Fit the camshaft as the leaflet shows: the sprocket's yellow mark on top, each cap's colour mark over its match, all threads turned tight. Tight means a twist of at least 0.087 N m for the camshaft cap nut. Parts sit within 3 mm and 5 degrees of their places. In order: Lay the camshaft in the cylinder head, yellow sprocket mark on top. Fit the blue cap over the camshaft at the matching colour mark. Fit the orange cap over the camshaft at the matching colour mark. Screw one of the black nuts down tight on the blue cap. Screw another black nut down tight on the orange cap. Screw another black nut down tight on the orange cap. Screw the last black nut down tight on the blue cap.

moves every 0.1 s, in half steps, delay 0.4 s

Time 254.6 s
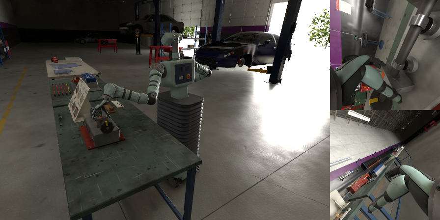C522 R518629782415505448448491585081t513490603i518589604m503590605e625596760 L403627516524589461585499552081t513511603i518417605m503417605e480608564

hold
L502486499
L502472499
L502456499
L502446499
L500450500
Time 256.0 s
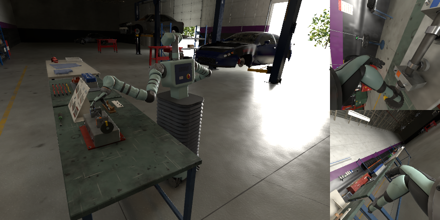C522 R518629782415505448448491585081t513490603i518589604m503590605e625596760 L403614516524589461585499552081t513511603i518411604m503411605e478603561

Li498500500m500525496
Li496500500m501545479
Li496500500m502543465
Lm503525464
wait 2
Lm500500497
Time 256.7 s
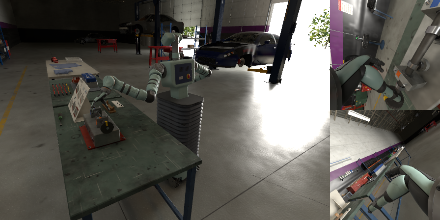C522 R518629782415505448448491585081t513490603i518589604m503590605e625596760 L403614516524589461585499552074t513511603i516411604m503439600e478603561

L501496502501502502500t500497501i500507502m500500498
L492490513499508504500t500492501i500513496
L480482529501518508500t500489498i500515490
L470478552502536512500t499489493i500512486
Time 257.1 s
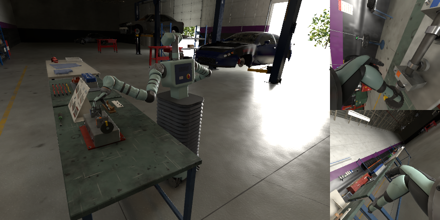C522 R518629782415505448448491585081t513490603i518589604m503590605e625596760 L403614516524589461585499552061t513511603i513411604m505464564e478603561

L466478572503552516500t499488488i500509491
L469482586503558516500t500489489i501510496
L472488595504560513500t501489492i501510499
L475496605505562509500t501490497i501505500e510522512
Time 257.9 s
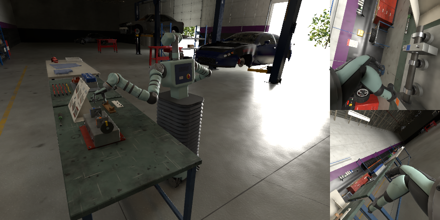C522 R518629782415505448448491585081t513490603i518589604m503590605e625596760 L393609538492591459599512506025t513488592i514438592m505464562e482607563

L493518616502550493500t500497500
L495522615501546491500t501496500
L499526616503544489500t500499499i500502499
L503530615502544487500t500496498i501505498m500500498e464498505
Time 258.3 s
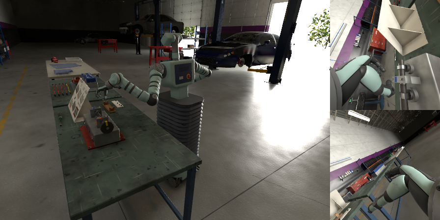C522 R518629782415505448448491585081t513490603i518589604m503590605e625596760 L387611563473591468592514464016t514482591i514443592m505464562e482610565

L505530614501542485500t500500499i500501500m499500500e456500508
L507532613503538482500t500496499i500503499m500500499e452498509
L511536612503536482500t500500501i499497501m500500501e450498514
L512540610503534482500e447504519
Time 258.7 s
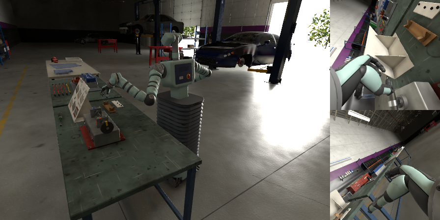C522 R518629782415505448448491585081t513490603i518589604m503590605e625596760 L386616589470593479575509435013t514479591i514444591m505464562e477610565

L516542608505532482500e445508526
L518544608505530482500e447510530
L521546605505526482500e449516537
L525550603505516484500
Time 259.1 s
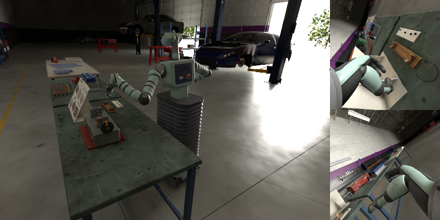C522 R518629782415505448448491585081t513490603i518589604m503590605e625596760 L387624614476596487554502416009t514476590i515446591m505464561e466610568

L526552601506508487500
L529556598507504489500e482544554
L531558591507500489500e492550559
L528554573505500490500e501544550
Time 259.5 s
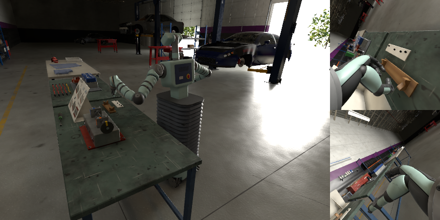C522 R518629782415505448448491585081t513490603i518589604m503590605e625596760 L391634638487599493534498406011t514477590i514444591m505464562e455613574

L523546551504500492500e506536540
L513528527503500497500
L505510509
hold
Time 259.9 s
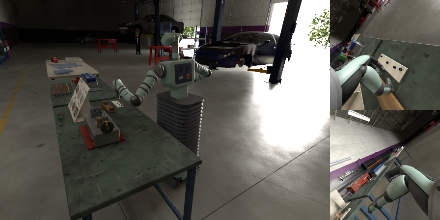C522 R518629782415505448448491585081t513490603i518589604m503590605e625596760 L397647660496600498530499405011t514477590i514444591m505464562e450621585

L501498497
hold
hold
hold
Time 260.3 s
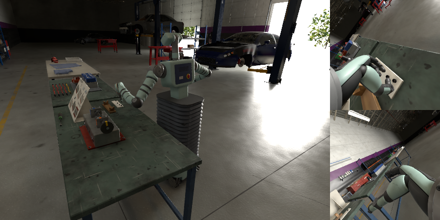C522 R518629782415505448448491585081t513490603i518589604m503590605e625596760 L400654668500600500530500405011t514477590i514444591m505464562e451626591

hold
L499498498
hold
L501498497
L501498497
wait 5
L499504498500490500500
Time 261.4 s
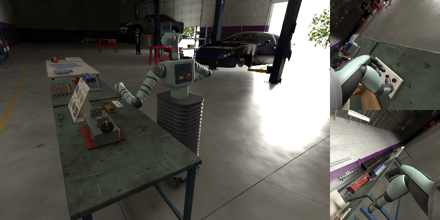C522 R518629782415505448448491585081t513490603i518589604m503590605e625596760 L400654667500600500530500405011t514477590i514444591m505464562e451627591

L497512497500478500500
L495520497502468499500
L495524497502460499500
L497526497500464500500
L497526499500472500500
L499526498500484500500
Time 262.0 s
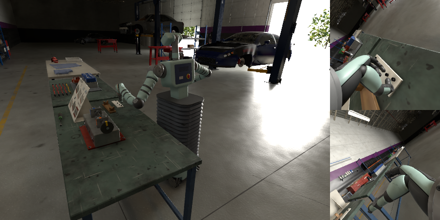C522 R518629782415505448448491585081t513490603i518589604m503590605e625596760 L400656667500600500541500409011t514477590i514444591m505464562e453628591

L499522498500492500500
L499512498
L501508497
Li500500501
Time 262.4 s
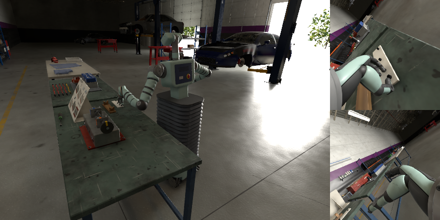C522 R518629782415505448448491585081t513490603i518589604m503590605e625596760 L399663667501600501562500421011t514477590i514444591m505464562e459633595

hold
hold
L499504496t500496500i500503501
L499502496t501495500i501504501
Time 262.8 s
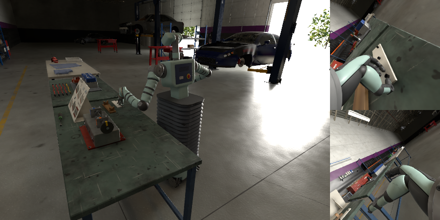C522 R518629782415505448448491585081t513490603i518589604m503590605e625596760 L399664667500600501564501423011t514477590i514444591m505464562e461634596

L499502498
Li500505500e502504506
Lt500499500i500505500
Lt500499500i500505500
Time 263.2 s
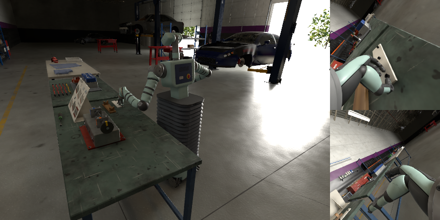C522 R518629782415505448448491585081t513490603i518589604m503590605e625596760 L399664667500600501564501423009t514476590i514444591m505464562e461634596

Lt500499500i501505500
Lt500497500i501505500
Lt500500499i500501499
Lt500497498i500502498m500500498
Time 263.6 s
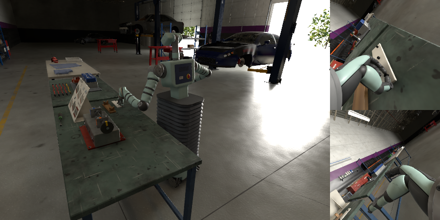C522 R518629782415505448448491585081t513490603i518589604m503590605e625596760 L398665667500600501564500423003t515472591i515450592m505464562e462635596

Lt501496497i501504497m500500497
hold
Lt501495498i501505498m500500497
hold
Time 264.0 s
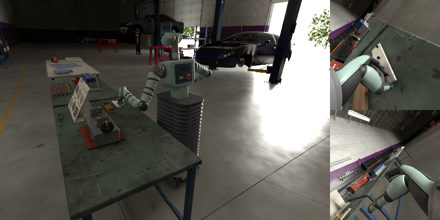C522 R518629782415505448448491585081t513490603i518589604m503590605e625596760 L398665667500600500563500423002t515472591i515452592m505464562e461635596

L501494497m500500497
L501480497
L499462496
L494442487501500502500m500500498
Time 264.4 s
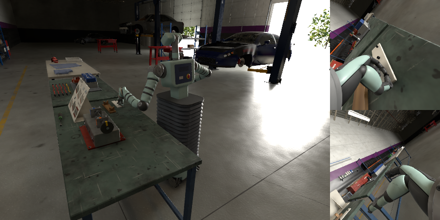C522 R518629782415505448448491585081t513490603i518589604m503590605e625596760 L398665667501600500563500423001t515471590i516453592m505463558e461635596

L488426475499500503500
L478420452497500505500e474466464
L470420432498500507500m500499498e483460455
L468426420499500509500e492456448
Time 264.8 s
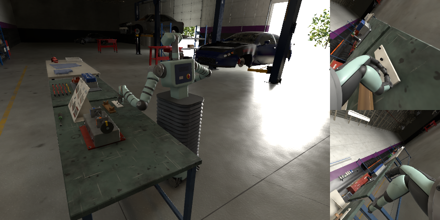C522 R518629782415505448448491585081t513490603i518589604m503590605e625596760 L398659666500600501563500423001t515471590i516453592m505463556e460634595

L470434413499500509500e502456449
L472440406499494509500e512462452
L473444404500488506500e518468458
L476450400502478506500e524474465
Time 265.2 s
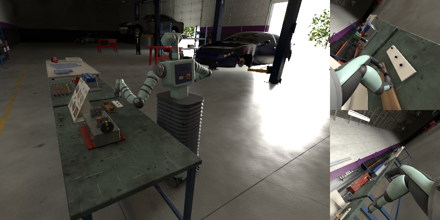C522 R518629782415505448448491585081t513490603i518589604m503590605e625596760 L393642655496600499563502423001t515471590i516453592m505463554e454626588

L480452397502466506500e530478469
L483456394501458504500e533482471
L487462393503452503500e532484475
L490466390504448501500e533486477
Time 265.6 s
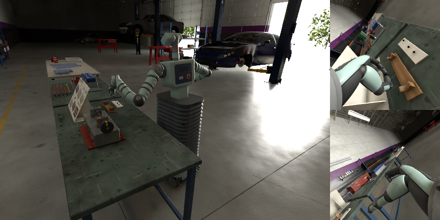C522 R518629782415505448448491585081t513490603i518589604m503590605e625596760 L386629634490600499568506427001t515471590i516453592m505462553e457617577

L492468389506446500500
L496472388506446498500
L499478387505446496500
L503482386504446494500e520480483
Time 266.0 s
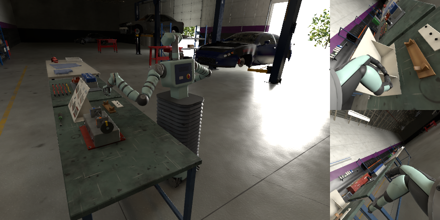C522 R518629782415505448448491585081t513490603i518589604m503590605e625596760 L383620611488599498587510452001t515471590i516453592m505462553e464613570

L507488384504450492500e516480484
L512498387501464491500e517482486
L514508393501476489500e516490491
L514520414501486491500
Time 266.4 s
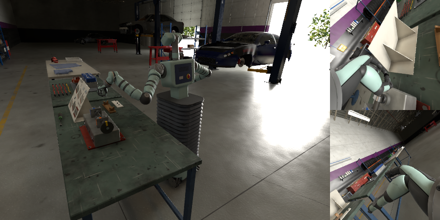C522 R518629782415505448448491585081t513490603i518589604m503590605e625596760 L382615586491600499599509491001t515471590i516453592m505462553e470608565

L513530441500496494500
L507524470
L503510491
L501502497
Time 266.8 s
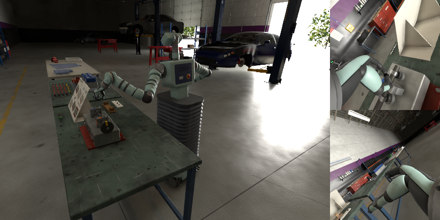C522 R518629782415505448448491585081t513490603i518589604m503590605e625596760 L385615563498600500599502515001t515471590i516453592m505462553e473605563

hold
hold
hold
hold
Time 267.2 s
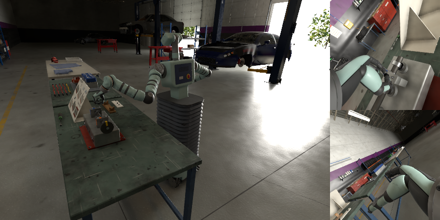C522 R518629782415505448448491585081t513490603i518589604m503590605e625596760 L386619557500600500599500515001t515471590i516453592m505462553e475606563

L501498502
hold
Lt501495499i501506497
hold
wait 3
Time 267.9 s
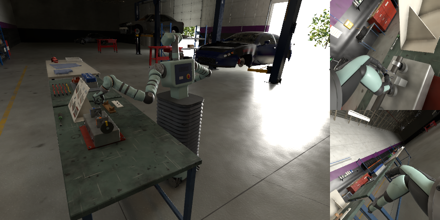C522 R518629782415505448448491585081t513490603i518589604m503590605e625596760 L386620557500600500599500515001t515471590i516453592m505462553e475606563

hold
L500508500500498500500
L497518499
L497518497
L499512498
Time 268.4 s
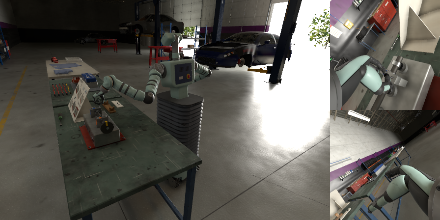C522 R518629782415505448448491585081t513490603i518589604m503590605e625596760 L386620557500600500599500515001t516472591i516453592m505462553e475606563

L500504500
L498500501
hold
L503498501
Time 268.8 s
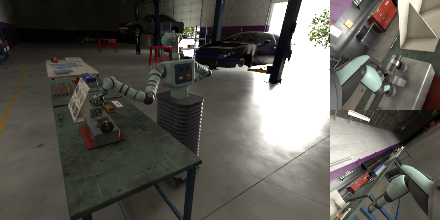C522 R518629782415505448448491585081t513490603i518589604m503590605e625596760 L385623557500600500599500516001t516472591i516453592m505462553e475608564

L504498501
L506498498
L503500497
L501500496
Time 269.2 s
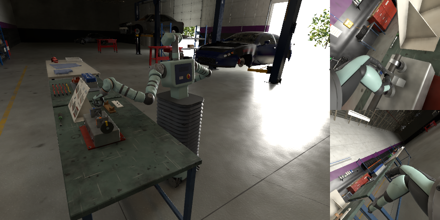C522 R518629782415505448448491585081t513490603i518589604m503590605e625596760 L385624557500600500599500516001t515472591i516454592m505462553e475609564

L500500500
L499500504
L500500500
L501498497
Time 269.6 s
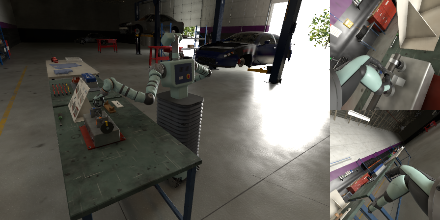C522 R518629782415505448448491585081t513490603i518589604m503590605e625596760 L386624557500600500599500516001t516472591i516453592m505462553e476609564

hold
hold
hold
L503498501t500497499i500503499
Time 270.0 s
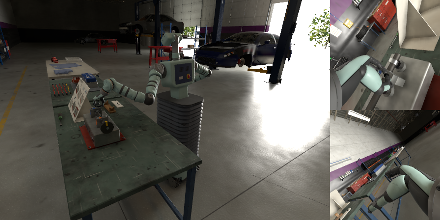C522 R518629782415505448448491585081t513490603i518589604m503590605e625596760 L385625557500600500599500516001t516472591i516453592m505462553e475609565

L504498499t499500500i500501500
L506498486t500501500i500499500
L510496480t500502500i500499500
L517496513500498500500t500503500i500498499e514508504
L518496549500496500500t500503500i500495500m500501502
L497496543500496500500t500501500i500498499m500501503
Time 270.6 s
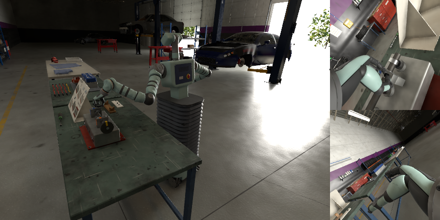C522 R518629782415505448448491585081t513490603i518589604m503590605e625596760 L386625556500600500599500516002t515472591i516452592m505462553e476609565

L476496512i501504497
L471496469500498500500i500501499m500500504
L481498441500496500500m500500505
L506498458500496500500t499499499i499500500m500500505
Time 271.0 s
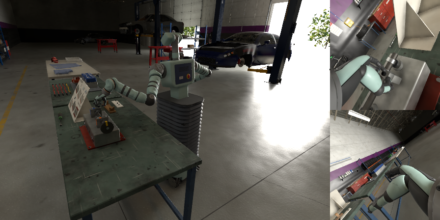C522 R518629781415506448448491585081t513490603i518589604m503590605e625596760 L388625560500600500598500518008t515475591i515445593m505463554e478610565

L525498492501496502500t497494497
L527500533498494501500t499498499e527516504
L519498559m500500501e514514506
L494496542500496500500e493506504
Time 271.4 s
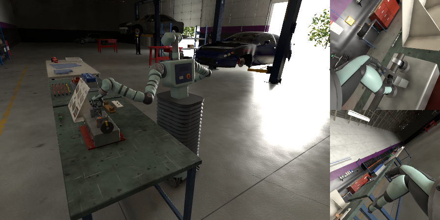C522 R518629782415505448448491585081t513490603i518589604m503590605e625596760 L384624554500600500598500521010t516477592i515447591m505464559e473608565

L477494505502496499500i501505499
L476496464502496499500i500502500
L485498440500496500500m500500501
L507498458501496502500
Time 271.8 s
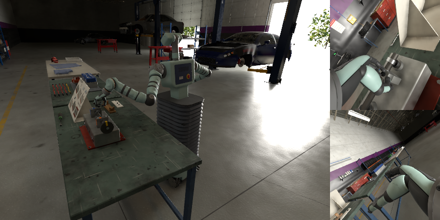C522 R518629782415506448448491585081t513490603i518589604m503590605e625596760 L388625561500600499597500524007t515474590i514445592m505464561e478610565

L523500493501496502500t498495498
L526500536498496501500
L515496560500496500500t500499500
L492496540500496500500e487506506
